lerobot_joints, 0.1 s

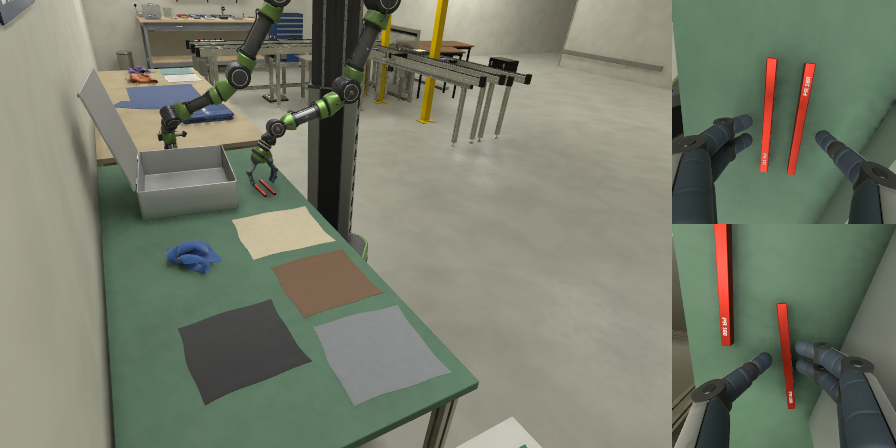R joints 56 23 45 -44 -61 -90, 310 -682 40, 0 0 -100, 59 81 0, 25, tips 0 -22 146, 12 21 147, -12 21 147. L joints -54 15 58 -12 -34 -162, 400 -190 43, 0 0 -100, 73 -69 0, 69, tips 0 44 145, 12 -42 146, -12 -42 147. Torso joints 816. Base. Camera 1940 466 817, -84 -18 -51, -23 97 4
{"right_j1.pos": 56.2, "right_j2.pos": 23.0, "right_j3.pos": 45.1, "right_j4.pos": -43.7, "right_j5.pos": -60.7, "right_j6.pos": -90.1, "right_grip.pos": 20, "right_thumb_x.pos": 0.0, "right_thumb_y.pos": -21.7, "right_thumb_z.pos": 145.7, "right_index_x.pos": 11.5, "right_index_y.pos": 20.7, "right_index_z.pos": 146.6, "right_middle_x.pos": -11.5, "right_middle_y.pos": 20.5, "right_middle_z.pos": 146.7, "left_j1.pos": -53.5, "left_j2.pos": 15.0, "left_j3.pos": 57.6, "left_j4.pos": -11.7, "left_j5.pos": -33.6, "left_j6.pos": -162.3, "left_grip.pos": 54, "left_thumb_x.pos": 0.0, "left_thumb_y.pos": 43.6, "left_thumb_z.pos": 145.1, "left_index_x.pos": 11.5, "left_index_y.pos": -42.2, "left_index_z.pos": 146.4, "left_middle_x.pos": -11.5, "left_middle_y.pos": -42.3, "left_middle_z.pos": 146.6, "t1.pos": 815.9, "forward.pos": 0.0, "left.pos": 0.0, "turn_left.pos": 0.0}

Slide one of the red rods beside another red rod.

{"right_j1.pos": 55.6, "right_j2.pos": 26.2, "right_j3.pos": 38.6, "right_j4.pos": -45.0, "right_j5.pos": -58.5, "right_j6.pos": -87.2, "right_grip.pos": 20, "right_thumb_x.pos": 0.0, "right_thumb_y.pos": -21.3, "right_thumb_z.pos": 145.6, "right_index_x.pos": 11.5, "right_index_y.pos": 20.5, "right_index_z.pos": 146.5, "right_middle_x.pos": -11.5, "right_middle_y.pos": 20.3, "right_middle_z.pos": 146.7, "left_j1.pos": -53.8, "left_j2.pos": 15.8, "left_j3.pos": 54.7, "left_j4.pos": -12.0, "left_j5.pos": -31.6, "left_j6.pos": -162.3, "left_grip.pos": 55, "left_thumb_x.pos": 0.0, "left_thumb_y.pos": 43.5, "left_thumb_z.pos": 145.1, "left_index_x.pos": 11.5, "left_index_y.pos": -42.5, "left_index_z.pos": 146.4, "left_middle_x.pos": -11.5, "left_middle_y.pos": -41.9, "left_middle_z.pos": 146.6, "t1.pos": 815.9, "forward.pos": 0.0, "left.pos": 0.0, "turn_left.pos": 0.0}
